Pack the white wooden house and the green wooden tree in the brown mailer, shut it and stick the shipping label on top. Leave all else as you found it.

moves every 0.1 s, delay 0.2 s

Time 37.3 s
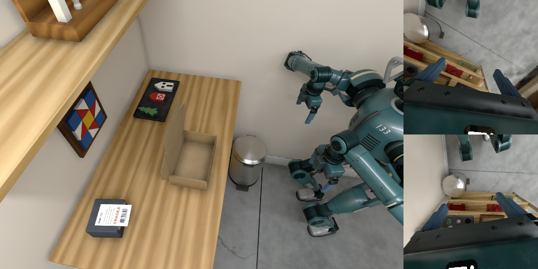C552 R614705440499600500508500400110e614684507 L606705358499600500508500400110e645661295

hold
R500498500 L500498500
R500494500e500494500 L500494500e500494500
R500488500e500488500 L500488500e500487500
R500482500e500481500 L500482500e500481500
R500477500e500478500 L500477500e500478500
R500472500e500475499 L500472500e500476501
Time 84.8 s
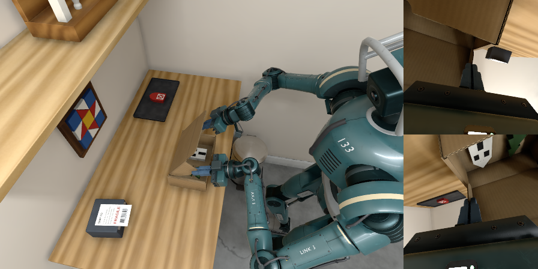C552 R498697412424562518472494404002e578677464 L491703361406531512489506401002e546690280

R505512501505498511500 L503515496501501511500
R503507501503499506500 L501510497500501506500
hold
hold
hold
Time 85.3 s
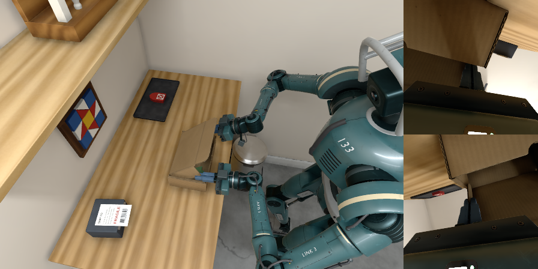C552 R501703412412544519477495403002e586682467 L493709360402510516485504401002e550694277

R499500501500501500518
hold
hold
hold
R507496498500500499500
R521489496500499499500
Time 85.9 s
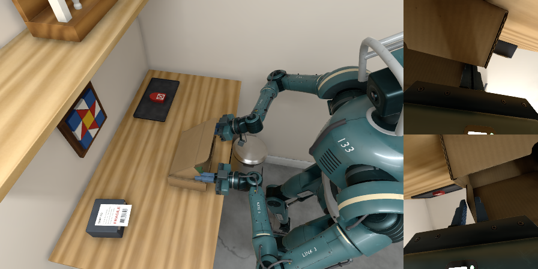C552 R501703412412544520476495403020e586682467 L493709359402510515485505401002e550694277

R528486499501496497510
R525488507503493495500
R520490515505489492500
R517492519505486490500
R515492520505485489500
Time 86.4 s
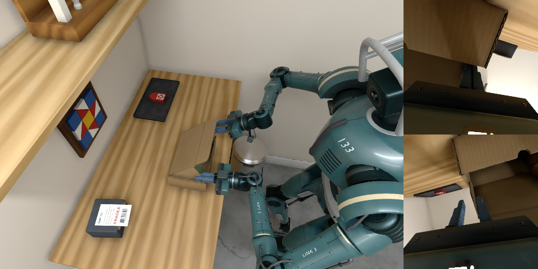C552 R510698412413547516481498402030e590679472 L493709359402510515485505401002e550694277

R513492519506485489500
R510491516506485489500
R505490513506485489500
R500488509506485488540
R496486504506485488540e496481503
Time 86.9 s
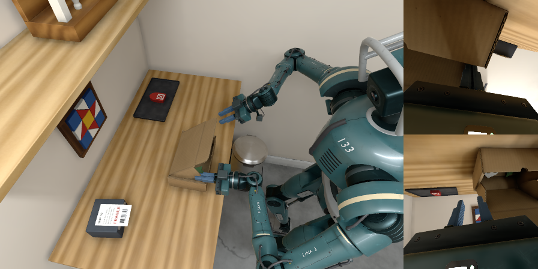C552 R518694422421562500508509401030e604663484 L493709359402510515485505401002e550694277

R492484500506485489540
R489484497506485489540
R487483495505484488540
R487482495505484488540
R487482496506485489540
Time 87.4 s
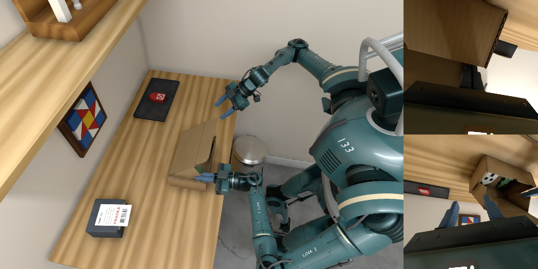C552 R515686424437577488536516408061e601655485 L493709359402510515485505401002e550694277

R487482496506485489500
R487482495506485489500
R487482495506484489500
R487484493506484490500
R487487490506485490500
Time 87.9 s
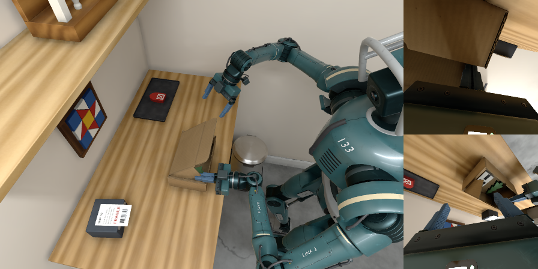C552 R509676422458589482563514424106e586650479 L493709359402510515485505401002e550694277

R487491485506485489500
R486495480506485489500
R486500475506485489500
R486504470506485490500
R486506467506485490500
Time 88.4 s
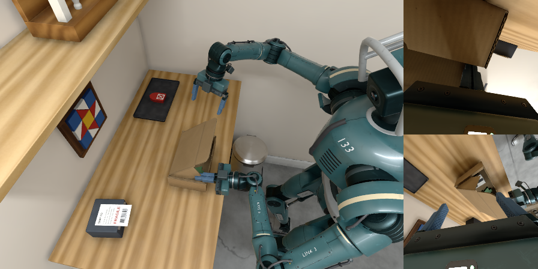C552 R502670415481597484584507446110e569644466 L493709359402510515485505401002e550694277

R486507466506485490500
R486508465506486490500
R485508465506486490500
R489506473505488492500
R494502486503494496500
